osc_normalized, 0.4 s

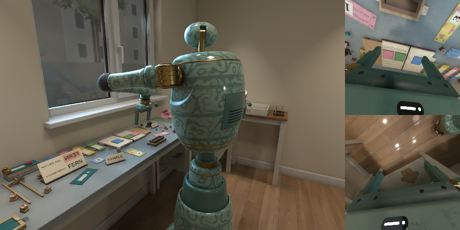R 165 -676 851, -1 1 -100, 0 100 1, 110. L 435 127 927, 18 6 -98, -30 95 0, 110. Base. Camera -590 801 1268, 71 -66 -24, -68 -74 0

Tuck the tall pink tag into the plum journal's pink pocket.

[0.003, -0.002, -0.222, 0.000, 0.000, 0.000, -1.00, -0.002, -0.003, -0.222, 0.000, 0.000, 0.000, -1.00, 0.000, 0.000, 0.000]
